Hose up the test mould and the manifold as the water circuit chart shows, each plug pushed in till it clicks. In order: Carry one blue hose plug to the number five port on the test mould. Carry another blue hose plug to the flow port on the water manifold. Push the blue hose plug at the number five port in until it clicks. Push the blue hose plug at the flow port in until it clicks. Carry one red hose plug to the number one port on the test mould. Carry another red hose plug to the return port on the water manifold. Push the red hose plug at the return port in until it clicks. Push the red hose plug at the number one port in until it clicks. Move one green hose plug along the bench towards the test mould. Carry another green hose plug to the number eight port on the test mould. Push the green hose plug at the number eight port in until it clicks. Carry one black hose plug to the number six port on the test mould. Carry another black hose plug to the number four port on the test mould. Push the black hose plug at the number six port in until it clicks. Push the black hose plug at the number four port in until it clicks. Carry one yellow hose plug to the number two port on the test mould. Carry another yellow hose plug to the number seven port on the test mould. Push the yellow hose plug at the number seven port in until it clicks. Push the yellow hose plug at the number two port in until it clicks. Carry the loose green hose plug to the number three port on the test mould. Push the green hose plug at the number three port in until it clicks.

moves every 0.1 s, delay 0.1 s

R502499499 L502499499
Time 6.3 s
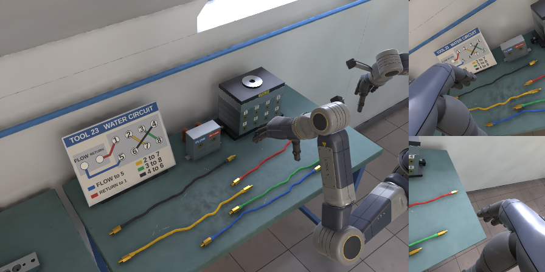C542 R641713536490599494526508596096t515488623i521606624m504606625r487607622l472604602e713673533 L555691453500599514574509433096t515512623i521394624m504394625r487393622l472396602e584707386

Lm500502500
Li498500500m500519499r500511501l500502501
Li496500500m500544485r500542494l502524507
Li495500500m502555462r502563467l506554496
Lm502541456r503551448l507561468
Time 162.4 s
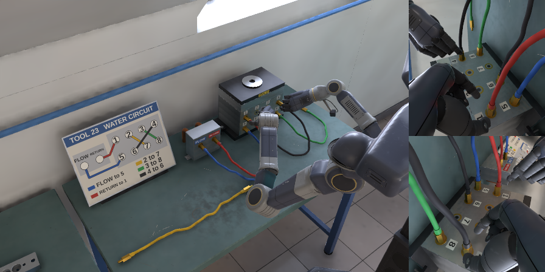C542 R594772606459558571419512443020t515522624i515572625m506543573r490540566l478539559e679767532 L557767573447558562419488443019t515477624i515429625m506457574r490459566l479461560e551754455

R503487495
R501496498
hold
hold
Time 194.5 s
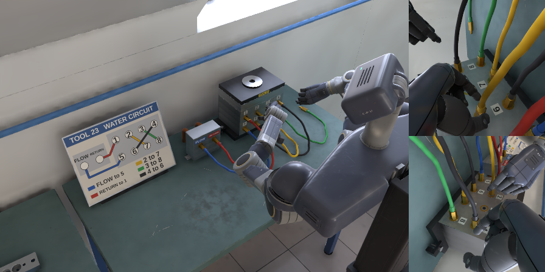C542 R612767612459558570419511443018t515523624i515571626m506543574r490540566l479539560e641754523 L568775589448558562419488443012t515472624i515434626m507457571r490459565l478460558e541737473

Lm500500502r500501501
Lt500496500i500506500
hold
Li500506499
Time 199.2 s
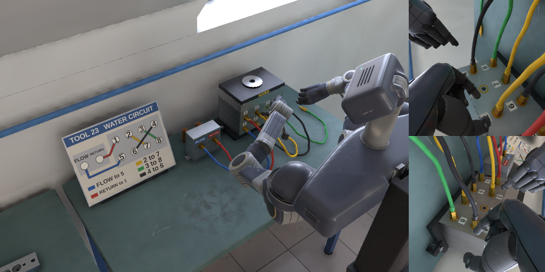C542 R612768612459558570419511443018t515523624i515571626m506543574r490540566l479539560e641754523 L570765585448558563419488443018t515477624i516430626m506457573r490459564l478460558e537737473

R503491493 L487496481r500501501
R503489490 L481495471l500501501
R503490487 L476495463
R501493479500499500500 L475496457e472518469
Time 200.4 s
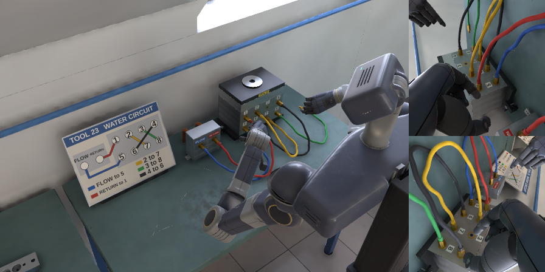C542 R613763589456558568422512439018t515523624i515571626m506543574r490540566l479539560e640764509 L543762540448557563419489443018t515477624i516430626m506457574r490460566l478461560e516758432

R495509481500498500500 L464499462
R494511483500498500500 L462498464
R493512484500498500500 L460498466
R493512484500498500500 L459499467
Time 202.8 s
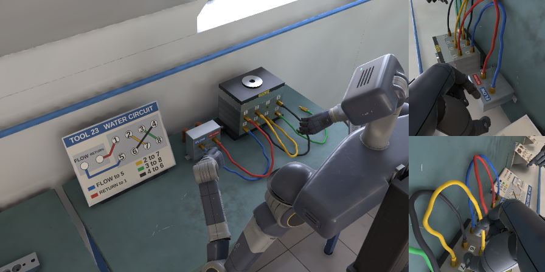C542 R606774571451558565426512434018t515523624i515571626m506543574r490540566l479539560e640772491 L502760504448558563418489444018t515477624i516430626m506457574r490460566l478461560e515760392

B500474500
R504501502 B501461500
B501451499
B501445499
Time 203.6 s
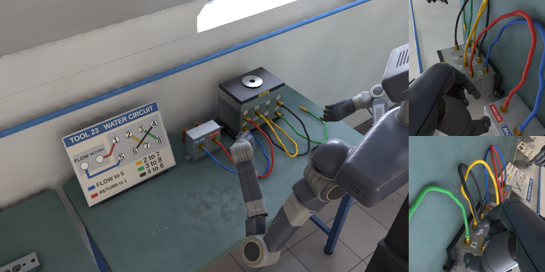C542 R636774592451558565426512434018t515523624i515571626m506543574r490540566l479539560e669772512 L531760525449558563418488444018t515477624i516430626m506457574r490460566l478461560e544760413

B500462499
B500474500
B500488500
hold
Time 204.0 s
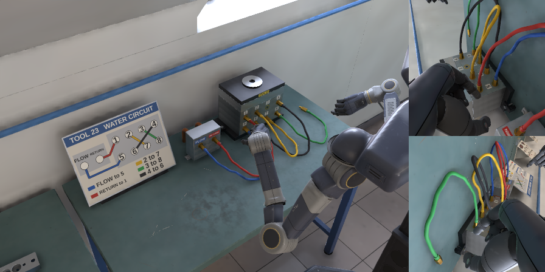C542 R651775603451558565426512434018t515523624i515571626m506543574r490540566l479539560e683772522 L546760536448558563418488444018t515477624i516430626m506457574r490460566l478461560e558760423

hold
hold
hold
hold
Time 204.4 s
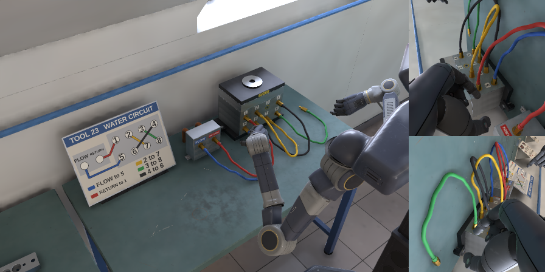C542 R649774601451558565426512434018t515523624i515571626m506543574r490540566l479539560e683772522 L545760535449558563418489444018t515477624i516430626m506457574r490460566l478461560e559760423

hold
hold
hold
hold
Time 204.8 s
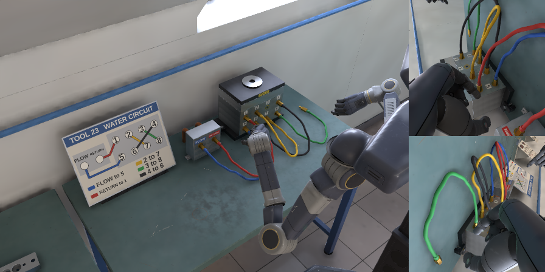C542 R650774602451558565426512434018t515523624i515571626m506543574r490540566l479539560e683772522 L546760535449558563418488444018t515477624i516430626m506457574r490460566l478461560e559760423

R494502508
R488505518
R481508527
R475510534
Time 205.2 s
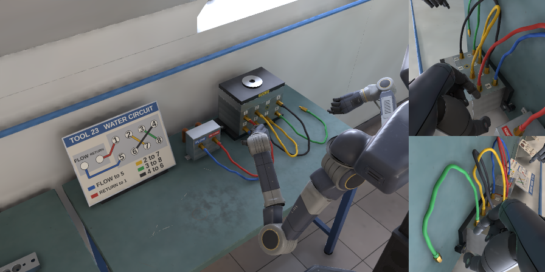C542 R646776607451558565426512434018t515523624i515571626m506543574r490540566l479539560e683771525 L545760535449558563418488444018t515477624i516430626m506457574r490460566l478461560e559760423

R472511538
R471511539
R472512538
R476513534
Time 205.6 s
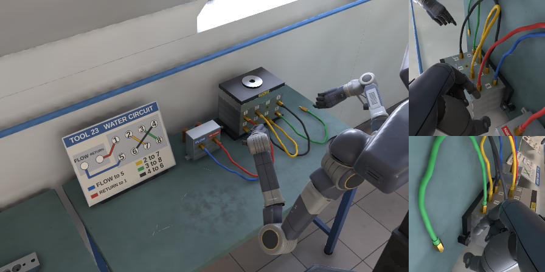C542 R634781624451558565426512434018t515523624i515571626m506543574r490540566l479539560e680766537 L545760535449558563418488444018t515477624i516430626m506457574r490460566l478461560e559760423

R482514524
R489517514
R495519507
R499520503
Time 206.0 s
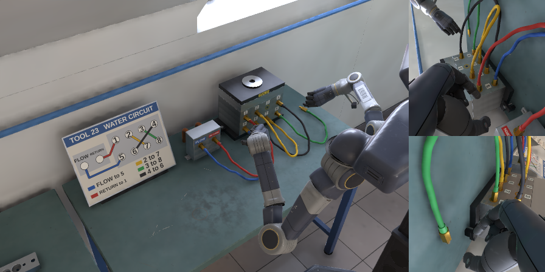C542 R627788634451558565426512434018t515523624i515571626m506543574r490540566l479539560e677760545 L545760535449558563418488444018t515477624i516430626m506457574r490460566l478461560e559760423

R500521500
R501521499
R501520499
R501517499
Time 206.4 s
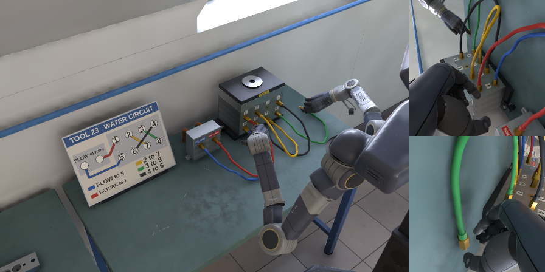C542 R626798635451558565426512434018t515523624i515571626m506543574r490540566l479539560e677759546 L545760535449558563418489444018t515477624i516430626m506457574r490460566l478461560e559760423

R500509499
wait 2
R501502499
Rt500503500i500496500
Rt500504500i500495500
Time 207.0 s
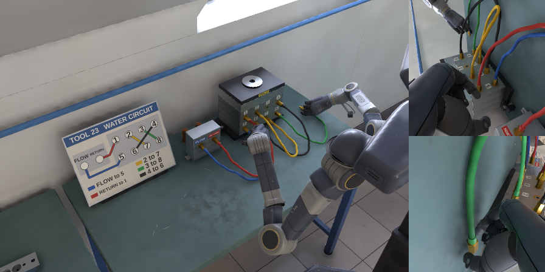C542 R626801635451558565426512434018t515523624i515570625m506543574r490540566l479539560e677759546 L545760535449558563418489444018t515477624i516430626m506457574r490460566l478461560e559760423

Ri501494500
Rt500503501i501493500
Rt500503501i501493500
Rt500504500i501492499
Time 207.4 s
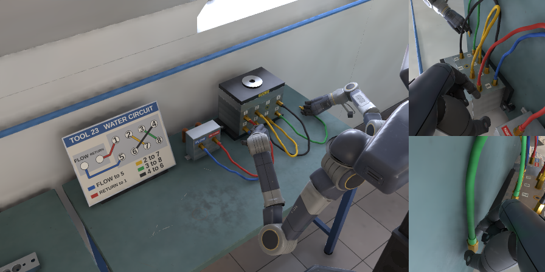C542 R626801635451558565426512434013t515527624i515568626m506543574r490540566l479539560e677759546 L545760535449558563418489444018t515477624i516430626m506457574r490460566l478461560e559760423

Rt500505499i501491499
Rt500506499i501492499
Rt500504500i501494500
Rt500504499i501493498
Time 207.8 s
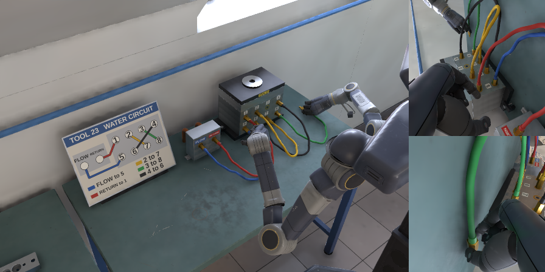C542 R626801635451558565426512434005t515532624i515561626m506543574r490540566l479539560e677759546 L545760535449558563418489444018t515477624i516430626m506457574r490460566l478461560e559760423

Rt502517494i504480492m500500498r500501498l500501498
Rt503529487i506469484m500500497r500500497l501500497
Rt504533484i507468482m500500497l501500497
Rt504533484i506467482m500500497r500500497l501500497
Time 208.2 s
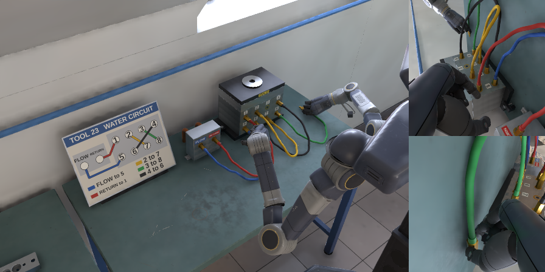C542 R626801635451557565426512434003t515533624i516559626m506543573r490540565l479539559e677759546 L545760535449558563418489444018t515477624i516430626m506457574r490460566l478461560e559760423

R501500499m500500497r500500497
R501491499m500500497r500500497l500500498
R500481498m500500497r500500497l500500498
R499472496t504526490i505473488m500500497l500500498
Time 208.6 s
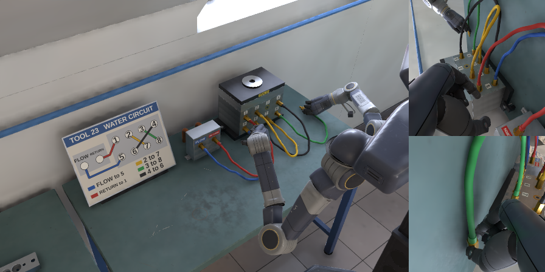C542 R627801635451558565426512434002t515534624i516558625m506543570r490540561l479539555e677759546 L545760535449558563418489444018t515477624i516430626m506457574r490460566l478461560e559760423

R497469493t502518494i503481493m500500497r500501497l500501498
R493467485500501500500t502515495i503484494m500500497l500501498
R488466477i503484494m500500497
R484469469500501501500t502517494i502482493r499501499l500501499 L502500500
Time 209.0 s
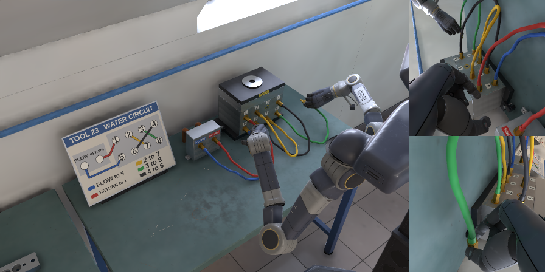C542 R626789633451558565426512434003t515533624i516559626m507544566r491540558l479540553e676761543 L545760535449558563418488444018t515477624i516430626m506457574r490460566l478461560e559760423

R481472464500502501500t503521492i503479491m500501498 L503500502
R479477460500502500500t503524490i504476489r499501499l500501499 L506499506
R478481458500502500500t503528489i504473487m500501499r500502499 L508499509
R478484457500503500500t505530487i501470484 L509500511
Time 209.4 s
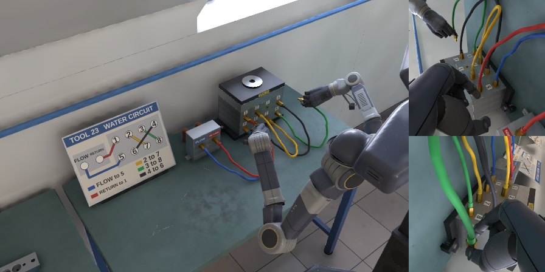C542 R617775617453558567424512436003t515533624i521558626m507544563r490541557l478541551e675767533 L547760537449558563418489444018t515477624i516430626m506457574r490460566l478461560e558760425

R478485457500503500500t506523491i501476489 L509500511500499500500
R477486457500502501500t506515495i501485494m500501499r500501499l500501499 L510499511
R477486457500502501500l500501500 L510499511
R475487458500503500500 L510500513
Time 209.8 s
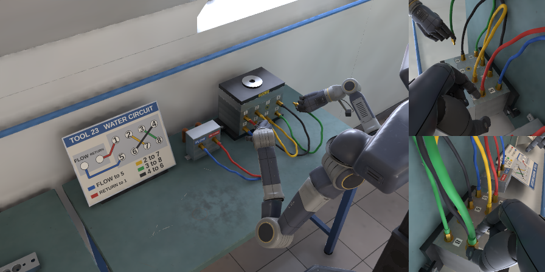C542 R607768598456558569421512440004t515533624i516558625m507545562r490543556l478542551e675771522 L550760542448558563418489443018t515477624i516430626m506457574r490460566l478461560e557760429

R473491462500503500500m500500501 L508501516500500501500
R471501479 L498506524
R470511498 L487511531
R473518514 L482513531
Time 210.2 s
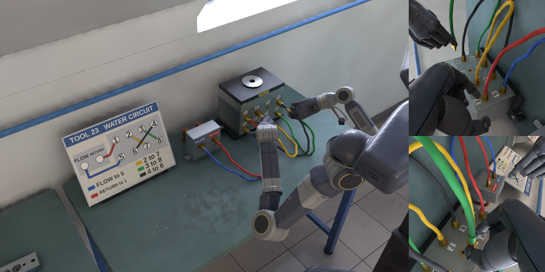C542 R595765583459558570419512443004t517533624i516559625m507546562r490543555l478542551e675773516 L552761550448558562419488443018t515477624i516430626m506457574r490460566l478461560e554759436

R480520522t501519493i503481492 L482512527
R487516520t502523492i504478491 L486509520
R492511514t502526490i505475489 L491505513
R497505506t502524491i505476490 L496501506
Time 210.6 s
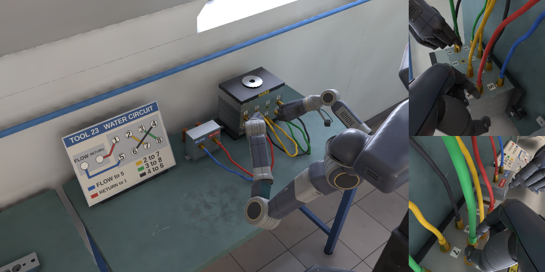C542 R585774591459558570419512443004t517533624i516558625m507546563r490543555l478542551e671771521 L544767562448558562419488443018t515477624i516430626m506457574r490460566l478461560e549755444

Rt501516495i503484494m500500499
R501499500
hold
Rm500500501 L501500500
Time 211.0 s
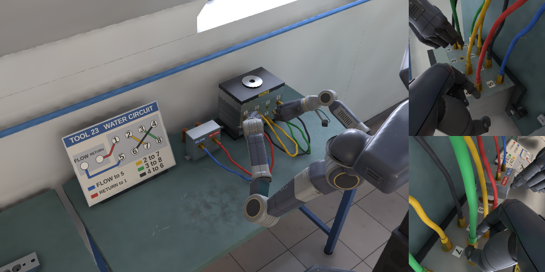C542 R584775593459558570419512443004t517533624i516559626m507545562r490543555l478542551e671770522 L543767564448558563419488443018t515477624i516430626m506457574r490460566l478461560e549754445

hold
R498499502501501501500
R493499506502501501500
R490499509503500502500
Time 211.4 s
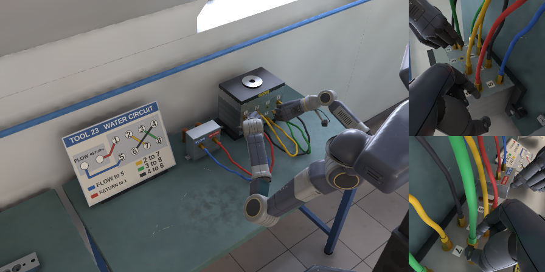C542 R583775594459557571419512443004t517532624i516558626m507545563r490543555l478542551e670770522 L543767564448558563418488443018t515477624i516430626m506457574r490460566l478461560e549754446

R490499510503500502500
R493498507
R497498503501500501500
R500499500
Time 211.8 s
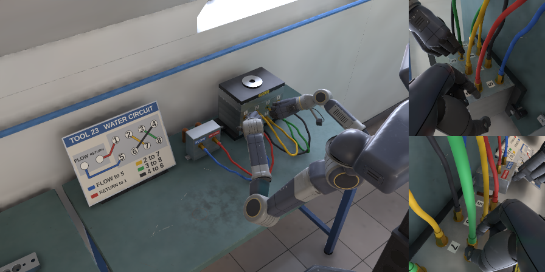C542 R579775598458554573418512444004t516532624i516558626m507545563r490543555l478542551e668769525 L543767564448558563418488443018t515477624i516430626m506457574r490460566l478461560e549754446

hold
hold
hold
R502500501
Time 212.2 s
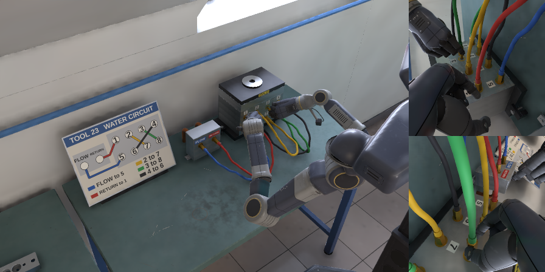C542 R579775598458554573418512444004t516532624i516558626m507545563r490543555l478542551e668769525 L543767564448558563418488443018t515477624i516430626m506457574r490460566l478461560e549754446

R502500502
R502500503
R501500503
R501500502e495499500
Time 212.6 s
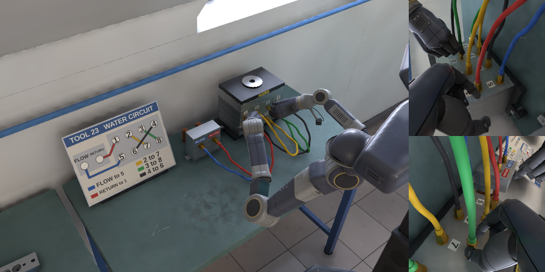C542 R579775599458554573418512444004t516532624i516558626m507545563r490543555l478542551e668769525 L543767564448558563418488443018t515477624i516430626m506457574r490460566l478461560e549754446

R501499502t500517494i502485494
R500499502
R499499502 L501499499
hold
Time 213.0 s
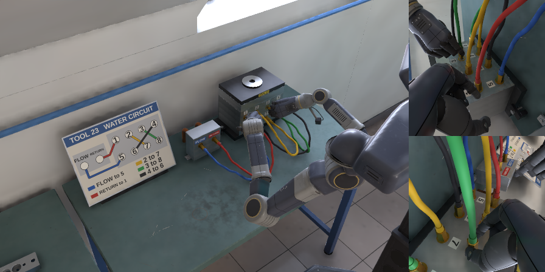C542 R579775600458554573418512444004t516533624i516559625m507546563r490543555l478542551e667768525 L543767564448558563418488443018t515477624i516430626m506457574r490460566l478461560e549754446

hold
hold
R500499502t501518494i503482494
R499499505i503482493
R498499507t502520493i504480492
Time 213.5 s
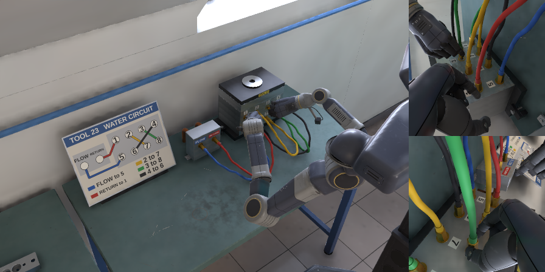C542 R578775600458554573418512444004t516533624i516559625m507546563r490543555l478542551e666768526 L543767564448558563418488443018t515477624i516430626m506457574r490460566l478461560e549754445

R498498509t502524490i505476489
R498498510t502528488i505473487
R499499509t503532485i505470484
Rt503535483i507467482
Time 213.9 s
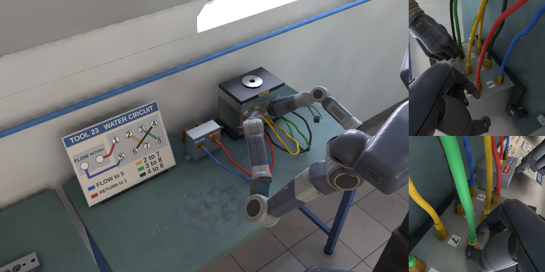C542 R577775602457554572419512443003t516533624i516558625m507546563r490543555l478542551e665767527 L543767564448558563419488443018t515477624i516430626m506457574r490460566l478461560e549754446

R499498508t504538481i508464479
hold
hold
R501498505t503535482i507465480
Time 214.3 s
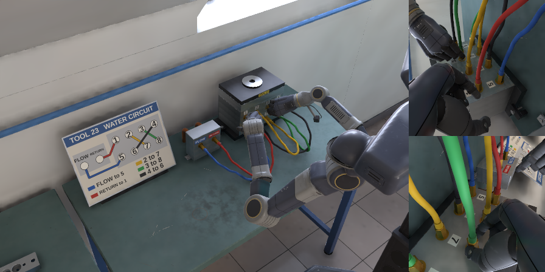C542 R577775602457554572419512443003t517534624i516558625m507546563r490543555l478542551e665767528 L543767563448558563418488443018t515477624i516430626m506457574r490460566l478461560e549754446

R501499503t502526489i505474488
R501499502t500509497i501491497
Rt500499500i500501500
Rt500498500i500502500
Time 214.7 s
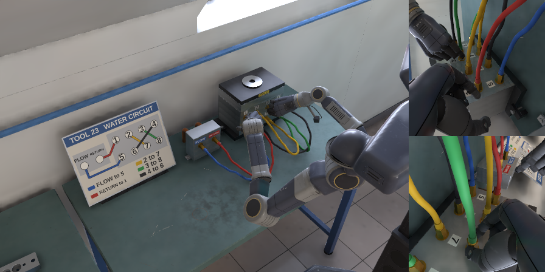C542 R577775602457554573419512443004t516533624i516559625m507546563r490543555l478542551e665767527 L543767564448558563418488443018t515477624i516430626m506457574r490460566l478461560e549754446

Rt500497500i500503500
Rt500496500i500503500
Ri499504499m500498503r500498504l500500503
Rt499498500m500499504r500496505l501498505
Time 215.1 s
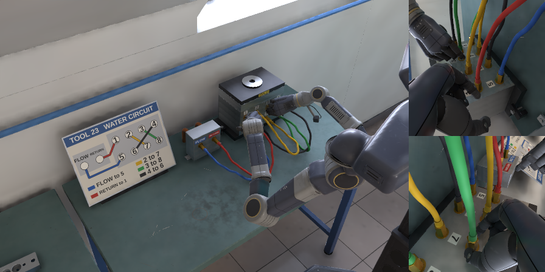C542 R577775603458554573418512444009t516530624i516563626m507546563r490543555l478542551e665767528 L543767564448558563418488443018t515477624i516430626m506457574r490460566l478461560e549754446

R502499498i499502500m500500506r500499505l501497506
R504500494499500499500m500500504r500499503l500499503
R506501490498500498500m500498505r500500502l500500502
R506501488497500498500m499498504r500500502l500500502
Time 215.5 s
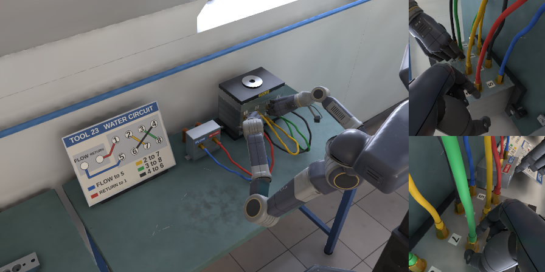C542 R578775602458555573418512444012t515528624i515566625m507544569r490541561l478540556e666767527 L543767564448558563418488443018t515477624i516430626m506457574r490460566l478461560e549754446

R506501489497500498500r500500502
R504500493m500500502r500500502
Rm500501502r500500502l501500501
Rr500500502
